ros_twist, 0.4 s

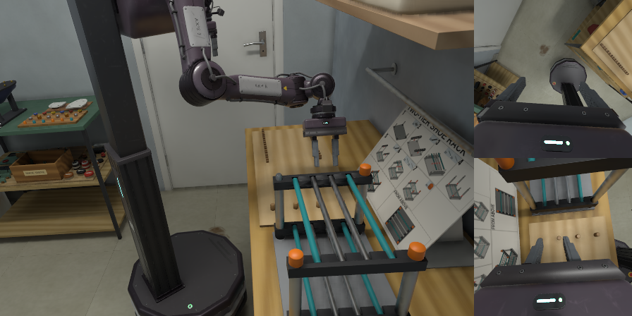R 291 -512 148, -28 -40 -87, -82 57 0, 40. L 372 244 333, 0 0 -100, 0 -100 0, 110. Base. Camera -328 -1053 634, 46 74 -49, 82 -56 -8

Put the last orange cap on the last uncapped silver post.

right_twist: {linear: {x: 0.157, y: 0.113, z: -0.134}, angular: {x: 0.00, y: 0.00, z: 0.02}}
right_gripper: {position: 0.040}
left_twist: {linear: {x: 0.000, y: 0.000, z: 0.000}, angular: {x: 0.00, y: 0.00, z: 0.00}}
left_gripper: {position: 0.110}
cmd_vel: {linear: {x: 0.000, y: 0.000}, angular: {z: 0.000}}
